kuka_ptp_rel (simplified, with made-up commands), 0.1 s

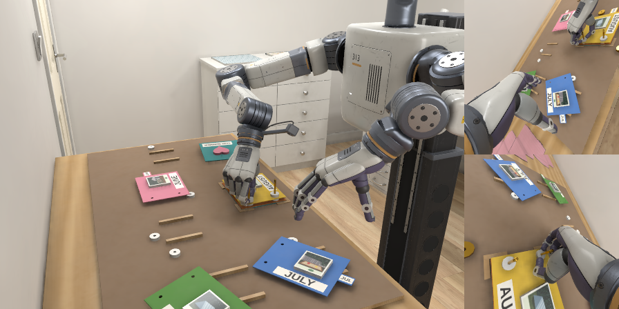R joints 72 25 -88 108 50 -59 39, 484 52 20, 0 0 -100, 64 77 0, 8, tips 18 29 107, 18 60 108, 6 44 65, -10 42 58, -22 41 52. L joints 61 93 -58 123 95 -55 -4, 440 349 147, 0 0 -100, -83 56 0, 96, tips 15 12 123, 21 -106 124, 4 -106 125, -13 -107 122, -28 -104 102. Torso joints 670. Base. Camera 815 876 518, -31 -87 -39, -94 34 -2

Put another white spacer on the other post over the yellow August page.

R: GRIP(7.5)
R: SET_thumb({thumb_x 0.5, thumb_y -1.0, thumb_z 0.5})
R: SET_index({index_x -0.1, index_y 2.5, index_z 0.6})
